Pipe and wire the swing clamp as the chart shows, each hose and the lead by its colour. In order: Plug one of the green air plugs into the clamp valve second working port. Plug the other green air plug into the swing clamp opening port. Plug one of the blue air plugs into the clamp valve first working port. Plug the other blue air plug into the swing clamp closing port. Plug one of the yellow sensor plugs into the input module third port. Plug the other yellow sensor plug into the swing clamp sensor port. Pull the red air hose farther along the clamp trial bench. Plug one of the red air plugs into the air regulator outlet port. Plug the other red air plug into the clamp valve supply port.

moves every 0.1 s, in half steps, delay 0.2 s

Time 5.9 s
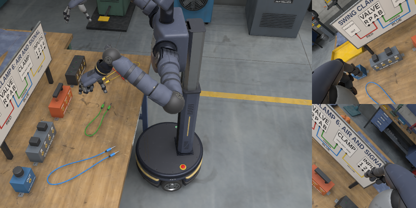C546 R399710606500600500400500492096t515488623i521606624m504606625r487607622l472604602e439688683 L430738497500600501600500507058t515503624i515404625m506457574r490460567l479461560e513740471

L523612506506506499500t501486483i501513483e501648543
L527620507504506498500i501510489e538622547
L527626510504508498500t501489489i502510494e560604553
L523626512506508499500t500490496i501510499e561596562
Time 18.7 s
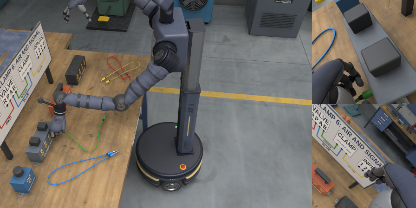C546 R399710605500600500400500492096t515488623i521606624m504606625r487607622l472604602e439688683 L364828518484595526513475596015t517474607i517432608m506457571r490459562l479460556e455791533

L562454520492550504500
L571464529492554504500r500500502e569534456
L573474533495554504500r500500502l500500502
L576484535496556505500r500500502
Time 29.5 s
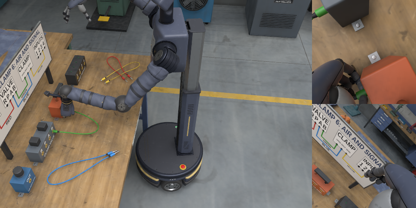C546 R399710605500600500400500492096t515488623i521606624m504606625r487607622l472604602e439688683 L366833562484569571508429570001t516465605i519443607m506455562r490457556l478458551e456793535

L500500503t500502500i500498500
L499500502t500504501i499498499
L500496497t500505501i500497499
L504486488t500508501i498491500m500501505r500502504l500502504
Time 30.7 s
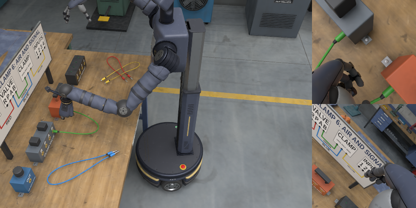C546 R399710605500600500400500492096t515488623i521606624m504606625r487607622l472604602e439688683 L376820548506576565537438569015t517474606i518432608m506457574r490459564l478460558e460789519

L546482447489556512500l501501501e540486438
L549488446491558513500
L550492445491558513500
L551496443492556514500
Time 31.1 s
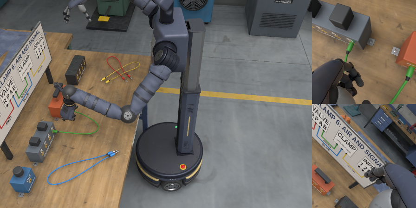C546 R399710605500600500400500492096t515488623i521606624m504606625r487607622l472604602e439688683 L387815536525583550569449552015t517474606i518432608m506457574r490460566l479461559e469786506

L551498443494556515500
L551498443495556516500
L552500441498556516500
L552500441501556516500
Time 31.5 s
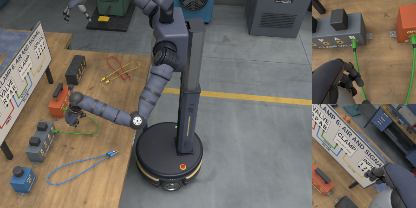C546 R399710605500600500400500492096t515488623i521606624m504606625r487607622l472604602e439688683 L398815522533589531590460519015t517474606i518432608m506457574r490460566l479461560e482784494

L552500441503556517500
L551504443504556518500
L550512445505556516500
L549520446507556515500
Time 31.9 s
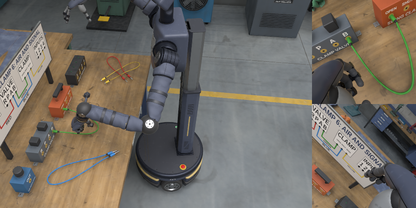C546 R399710605500600500400500492096t515488623i521606624m504606625r487607622l472604602e439688683 L410815509531593518594473478015t517474606i518432608m506457574r490460566l479461560e496779485

L549524446507556515500
L547530448509556514500
L545538451511556513500
L540540455512554511500
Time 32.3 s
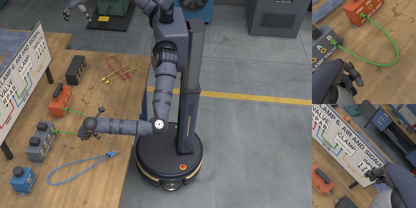C546 R399710605500600500400500492096t515488623i521606624m504606625r487607622l472604602e439688683 L421820496525596510579486440015t517474606i518432608m506457574r490460566l479461560e504776482

L534540460511548508500
L526532472508536506500
L518522481505526504500
L510510490502514501500
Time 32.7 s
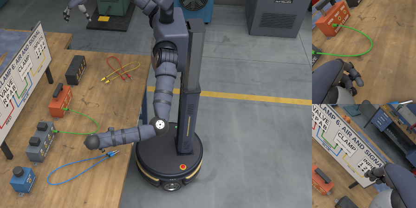C546 R399710605500600500400500492096t515488623i521606624m504606625r487607622l472604602e439688683 L429829487521597510551498414015t517474606i518432608m506457574r490460566l479461560e502778484

hold
hold
L509514511494500495500t500499500
L518528520489502492500t500497500i500503499r500500499l500500499
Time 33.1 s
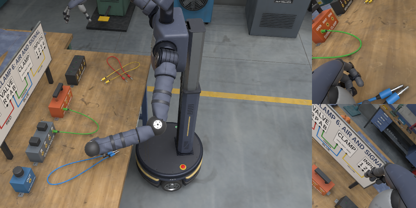C546 R399710605500600500400500492096t515488623i521606624m504606625r487607622l472604602e439688683 L431830485521597510543500410015t517474606i518432608m506457574r490460566l479461560e500778484

L521536522486502492500t501498500i500502500r499500500l500499500
L520540520487502493500t500498499i500503499l500500499
L512534514492502497500t501500500i499500500r500500501l500500501
L504526505t500501500
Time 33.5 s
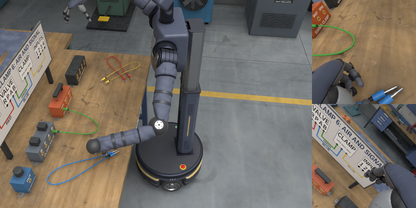C546 R399710605500600500400500492096t515488623i521606624m504606625r487607622l472604602e439688683 L434837489526596502542490410012t517472606i518434608m506457574r490460566l479461559e504779484

L498516506i500499500
L496506509
L495504514
L494504515
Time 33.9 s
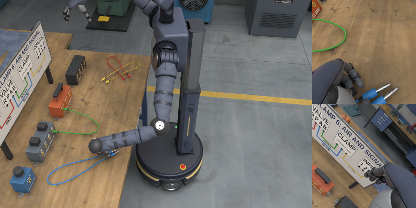C546 R399710605500600500400500492096t515488623i521606624m504606625r487607622l472604602e439688683 L435842490527596499541488410012t518472606i517434608m506457574r490460566l479461560e504781485

L493502517503500502500t500499500
L493498517508500503500
L494500518511500505500
L497502518513500507500t500496500i500504500
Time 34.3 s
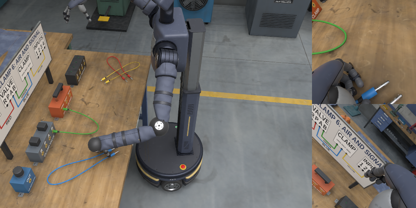C546 R399710605500600500400500492096t515488623i521606624m504606625r487607622l472604602e439688683 L434843494526596501541490410012t518473606i517434607m506457574r490460566l479461560e503782486

L501506513511500505500t500495500
L503506507508500503500i501505500
L502504504i501505500
Li501505500
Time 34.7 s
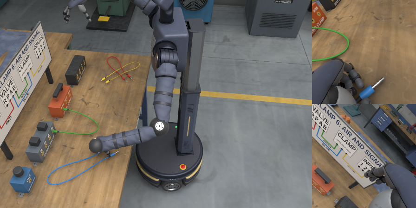C546 R399710605500600500400500492096t515488623i521606624m504606625r487607622l472604602e439688683 L433843497522597509542499409007t518469606i518437608m506457574r490460566l479461560e504784488

Li499500500
L500502500t500496497i500505497m500500499r500500498l500500498
Lt501489494i502511493m500500497r500500497l501500497
Lt502484491i503516490
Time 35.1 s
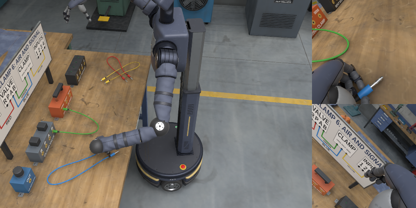C546 R399710605500600500400500492096t515488623i521606624m504606625r487607622l472604602e439688683 L433843498522597510542500409005t518468606i518440608m506457574r490460566l479461560e504784488

Lt502486493i503514492m500500497r500500497l501499497
Lt502488495i502512495m500500497r500500497
Lt501493498i500508497m500500497l501500497
L500498500t501494499i501507498m500500497r500500497l500500498
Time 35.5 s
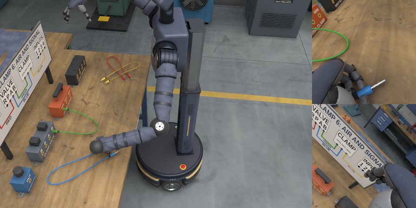C546 R399710605500600500400500492096t515488623i521606624m504606625r487607622l472604602e439688683 L433844497522597510542500409001t517465604i519442606m507456570r490460562l479460556e504785488

L500482500500498500500t501494498m500500497l500500498
L497462500500494500500m500500497r500500497l500500498
L493452500500480500500
L487452501500464500500i501508496m500500497r500499498l500499498
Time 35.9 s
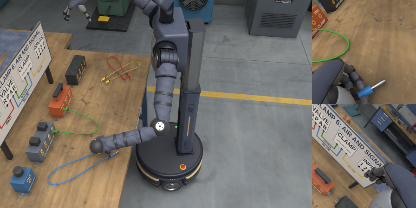C546 R399710605500600500400500492096t515488623i521606624m504606625r487607622l472604602e439688683 L433841497522597510543500410002t517466606i519442608m507456567r490460560l479460554e505783487

L483458503500456500500
L480466500500452500500
L480470500500452500500m500499499r499499499l500499499
L480472500502452501500
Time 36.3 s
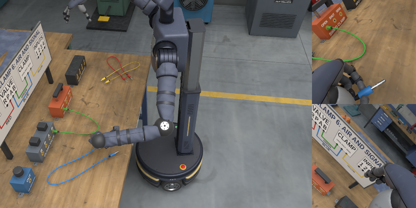C546 R399710605500600500400500492096t515488623i521606624m504606625r487607622l472604602e439688683 L430831498519597516566499425002t517466606i519442608m507456563r491459557l479459552e512780484

L479474502502452501500
L478478504500452500500t502493497m500499500r500498499
L476480502500452500500
L473484503500452500500
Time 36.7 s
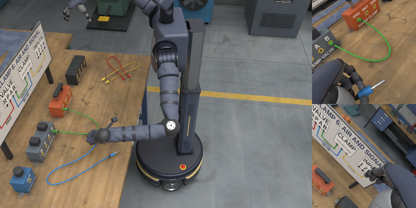C546 R399710605500600500400500492096t515488623i521606624m504606625r487607622l472604602e439688683 L425825498511597522589500454002t517466606i518442608m507455563r490459557l478459551e518779484

L472488504500452500500
L472490504500452500500
L470492503500450500500
L468494504499450502500
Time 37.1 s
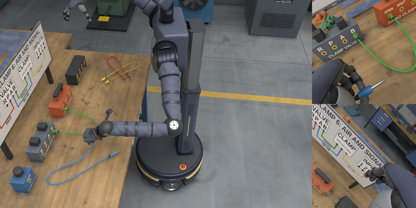C546 R399710605500600500400500492096t515488623i521606624m504606625r487607622l472604602e439688683 L418822499503597525599500489002t518466606i518442608m507455563r490457556l478459551e520780484

L468496504500452500500
L469498505500452500500i502508495
L466498505500452500500i501507495
L466500505500452500500
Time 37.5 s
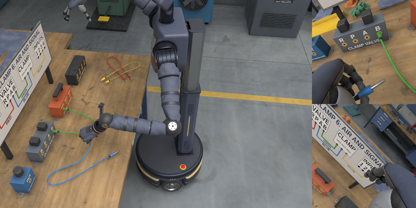C546 R399710605500600500400500492096t515488623i521606624m504606625r487607622l472604602e439688683 L411821500494597524596499527002t518466606i518442608m507455563r490457556l478459551e516786488

L466502505497450500500i501508495
L466504505497450500500t502491496i502510495
L468504504500452500500t502489494i502511493
L468506504500452500500t502491496i502510495
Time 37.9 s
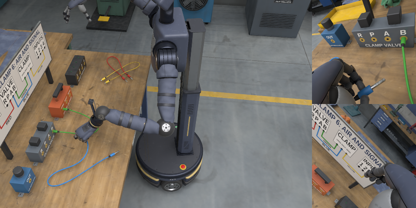C546 R399710605500600500400500492096t515488623i521606624m504606625r487607622l472604602e439688683 L403821501485597520580500560002t518466606i518442607m507455563r490457556l478459551e507795496

L469510505498452499500t502489494i502511493
L471514506498452499500t502487494i503513493
L469520505500452500500t502489495i502511494
L469524505500452500500t502487494i503513492
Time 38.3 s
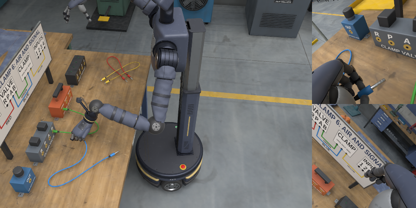C546 R399710605500600500400500492096t515488623i521606624m504606625r487607622l472604602e439688683 L396823501480597513552500585002t518465605i518443607m507455563r490457556l478459551e494801507

L465526507498458499500t502489495i502511493
L457528508498464499500t502487494i503513492
L458526507498476499500t502489495i502511493
L464522506499490502500t503487494i503512492
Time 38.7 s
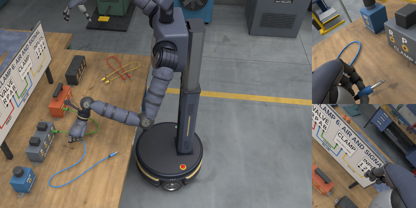C546 R399710605500600500400500492096t515488623i521606624m504606625r487607622l472604602e439688683 L388828502477597506521499598002t518465606i518443607m507455563r490457556l478459551e481803519

L468518504499496502500
L470516503
L482508502t502491496i502510495m500500499l500499500
L493502503t501494497i501507496
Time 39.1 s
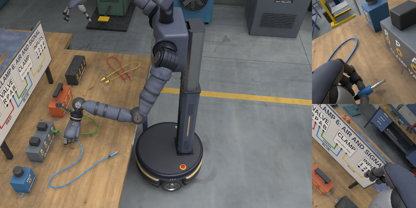C546 R399710605500600500400500492096t515488623i521606624m504606625r487607622l472604602e439688683 L380833503476597503512500599002t518465606i518443607m507455563r490457556l478459551e474801523

hold
hold
L479500502500508500500m500500501
L456500503500514500500
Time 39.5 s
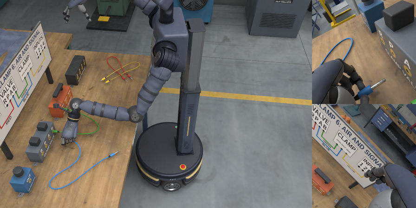C546 R399710605500600500400500492096t515488623i521606624m504606625r487607622l472604602e439688683 L378834504476597503512500599002t518466606i518442608m507455562r490457556l478458551e473801524

L452500505500512500500t502493497i502508495
L459500505500508500500t502491496i502510494
L470500503t502489495i503511493
L482498502t501490495i502510494
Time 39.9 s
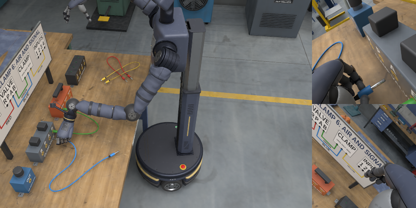C546 R399710605500600500400500492096t515488623i521606624m504606625r487607622l472604602e439688683 L369834505477597505520500598002t518466606i519442607m507455563r490457556l478458551e466797525

L492498501t501494498i500507496m500500499
Lt501492497i498510494
Lt501493497i500509495
Lt502494497i501507496
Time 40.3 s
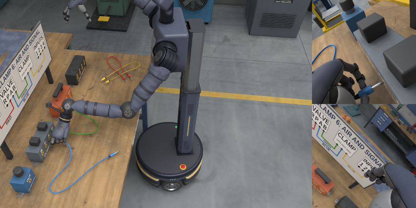C546 R399710605500600500400500492096t515488623i521606624m504606625r487607622l472604602e439688683 L366834505477597505521500598002t518466606i519442608m507455562r490457556l478458551e464796526

Lt501494497
Lm500500501
L496500499500498500500
L492500501500496500500
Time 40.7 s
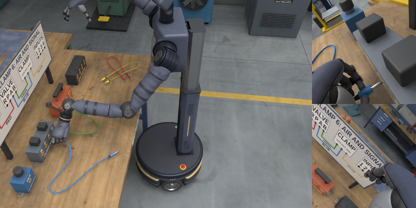C546 R399710605500600500400500492096t515488623i521606624m504606625r487607622l472604602e439688683 L366834505476597505521500598002t518466606i519442607m507455562r490457556l478458551e464796526

L488498503500494500500
L488498503500492500500t502493497i501508495
L488500503500492500500t503491496i502510494
L485500504500492500500t503489495i502511493
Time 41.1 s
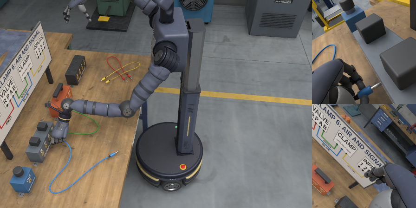C546 R399710605500600500400500492096t515488623i521606624m504606625r487607622l472604602e439688683 L364834505476597504517500598002t517466606i519442607m507455563r490457556l478458551e461794528

L483498503t504487494i503513493
L483500503t504486493i503514492
L485500504t504484491i503515490
L479500505t505484492
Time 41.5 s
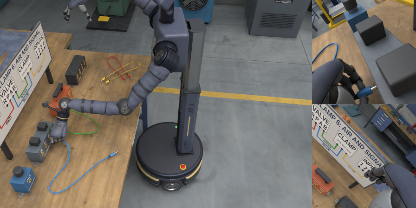C546 R399710605500600500400500492096t515488623i521606624m504606625r487607622l472604602e439688683 L363834505476597503513500599002t516465605i519443607m507455563r490457556l478458551e458792529

L473500507
L469500509t504484492i503515491
L465500511
R489504502 L465500511
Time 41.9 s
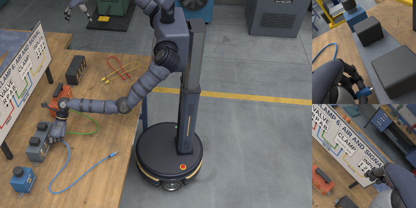C546 R400710605500600500400500492096t515488623i521606624m504606625r487607622l472604602e439688683 L362834505477597503512500599001t515465605i519443607m507455563r490457556l478458551e456791531

L475500511
hold
hold
hold
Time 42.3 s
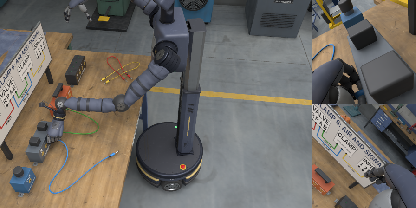C546 R400710605500600500400500492096t515488623i521606624m504606625r487607622l472604602e439688683 L359834506476597503512500599001t514465605i518443607m507455563r490457556l478458551e454789532

L488500506
L495500504
L502500501
R496502499 L507500500e512508487
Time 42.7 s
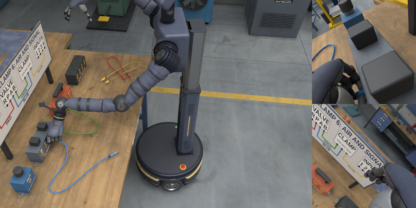C546 R400710605500600500400500492096t515488623i521606624m504606625r487607622l472604602e439688683 L359834506476597503512500599001t514465605i518443607m507455563r490457556l478458551e455790531

L507500500
Lt503486492i503514491
L504502501t502489494i502512493
R503500500 Lt503487493i503513492
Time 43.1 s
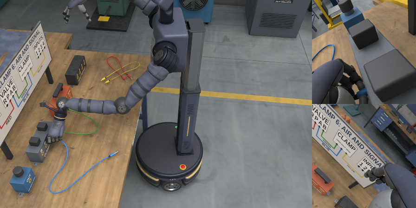C546 R399710605500600500400500492096t515488623i521606624m504606625r487607622l472604602e439688683 L360834506476597503513500599001t516465605i519443607m507455563r490457556l478458551e456791529

L503500500t501489495i500512493
L499500502t499496498i496505496
R499500502 L500502500t499501500i499500500
L499502502t500503500i500498500
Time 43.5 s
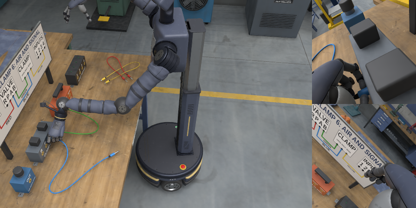C546 R399710605500600500400500492096t515488623i521606624m504606625r487607622l472604602e439688683 L360834506476597503513500599001t517465605i520442608m507455563r490457556l478458551e456791530

R502498501 L499500502t499504501i499497499
Lt500505501i499497499
L500496500t500508502i498492500m500501505r500502503l501502503
L504484501t501509502m500502507r500502506l501503504
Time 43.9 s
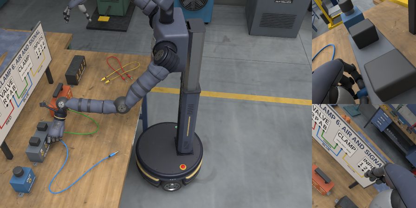C546 R399710605500600500400500492096t515488623i521606624m504606625r487607622l472604602e439688683 L360834506476597503513500599006t516468605i519439607m507455563r490457556l478458551e456790530

L510470500500502500500t501509502m500502507r500501504l500502504
L522456496500514500500t501507500m500500506r500501502l501502504
L534448487500528500500t501500499m500500505r500500502
L546452481502542501500t500496499l501501503
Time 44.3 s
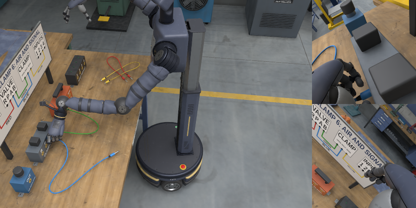C546 R399710605500600500400500492096t515488623i521606624m504606625r487607622l472604602e439688683 L361829506477597504515500599017t517477608i517432608m507457570r490459561l478460555e459792527

L552458479502552501500r500500502
L558466478500556500500r500500502
L561474477500556500500r500500502l500500501e581496423
L562480476500556500500r500500502e582488424
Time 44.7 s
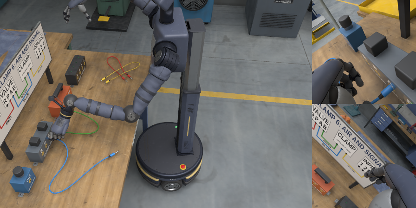C546 R399710605500600500400500492096t515488623i521606624m504606625r487607622l472604602e439688683 L372819502479597511547500588015t517474606i517432608m507457574r490459563l479462558e474796513

L565486475500558500500r500500502l500499501
L566492476503558500500
L568494475503558500500r500501501
L566498474500558500500
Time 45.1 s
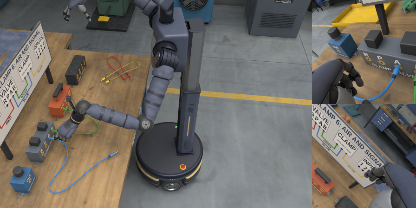C546 R399710605500600500400500492096t515488623i521606624m504606625r487607622l472604602e439688683 L386816497486597519580500560014t517474606i517432608m507457574r490459565l479461559e492793497

L566500474500556500500
L568500475503556500500
L566502476503556500500
L565508475503556500500
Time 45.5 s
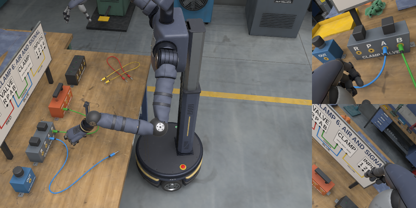C546 R399710605500600500400500492096t515488623i521606624m504606625r487607622l472604602e439688683 L402815492495597523598500520014t517474606i517432608m507457574r490460566l479461559e507784487

L562512476501556498500
L559518476500556500500
L557526479500558500500
L556534481501558498500
